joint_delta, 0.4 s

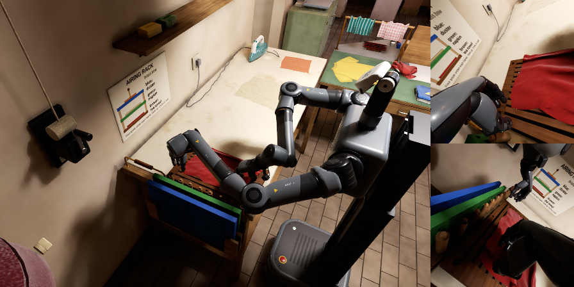R joints 94 11 -88 107 55 -88 114, 412 212 940, -4 0 -100, 100 7 -4, 30, tips 17 23 124, 26 70 124, 6 70 125, -15 70 121. L joints 57 52 -39 72 81 -73 -21, 700 274 952, -9 8 -99, -71 69 12, 30, tips 17 -23 124, 26 -70 125, 6 -70 124, -15 -71 121. Torso joints 631. Base. Camera 169 935 1885, 35 -64 -69, -88 -48 0

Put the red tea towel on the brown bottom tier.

R503591488578469560432501t500499500i500500501m500500500r500500500 L501500500500500499500499t500500500i500501500m500500500r500500500 T499 B500500500
